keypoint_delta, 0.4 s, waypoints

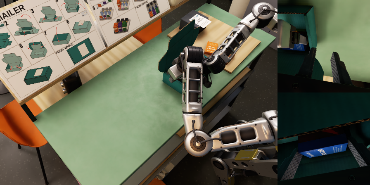R 205 868 757, -51 72 47, -67 1 -74, 90. L 153 774 637, -14 94 31, -83 6 -56, 30. Base. Camera 925, 0 81 59, 100 0 0

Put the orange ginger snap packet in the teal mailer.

R501479500495499496501497503 L501500500499500500498500501 B500500500
